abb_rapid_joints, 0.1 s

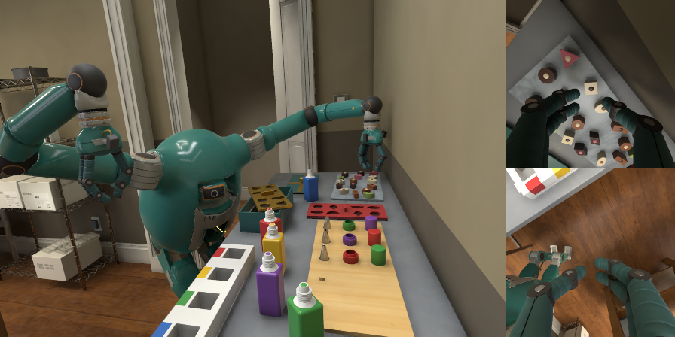R joints 105 117 -41 113 -56 116 -61, 332 -410 196, 0 0 -100, 11 -99 0, 12, tips 0 -15 145, 12 14 146, -12 14 147. L joints 109 105 -74 88 -75 96 -4, 470 514 67, 1 0 -100, 97 -23 1, 31, tips 0 25 146, 12 -23 146, -12 -23 146. Torso joints 375. Base. Camera 1017 -602 378, -72 65 -23, 68 73 -9
T_ROB_R: MoveAbsJ [104.7,116.9,-40.7,112.6,-56.4,115.5,-61.4], vmax, fine, tool0;
T_ROB_R: g_MoveTo 12.0;
T_ROB_R: Set_thumb [0.0,-15.1,144.9];
T_ROB_R: Set_index [11.5,13.8,146.2];
T_ROB_R: Set_middle [-11.5,14.2,146.7];
T_ROB_L: MoveAbsJ [108.9,105.2,-74.1,87.8,-75.1,95.9,-4.0], vmax, fine, tool0;
T_ROB_L: g_MoveTo 31.4;
T_ROB_L: Set_thumb [0.0,25.1,145.6];
T_ROB_L: Set_index [11.5,-23.4,146.2];
T_ROB_L: Set_middle [-11.5,-23.4,146.2];
Set_torso [375.3];
Set_base [0.0,0.0,0.0];

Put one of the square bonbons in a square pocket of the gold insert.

T_ROB_R: g_MoveTo 11.6;
T_ROB_R: Set_index [11.5,13.9,146.1];
T_ROB_R: Set_middle [-11.5,14.4,146.8];
T_ROB_L: MoveAbsJ [107.7,104.8,-74.6,86.3,-75.3,94.5,1.4], vmax, fine, tool0;
T_ROB_L: g_MoveTo 31.5;
T_ROB_L: Set_index [11.5,-23.7,146.3];
T_ROB_L: Set_middle [-11.5,-23.7,146.3];
Set_base [0.1,-0.1,0.0];
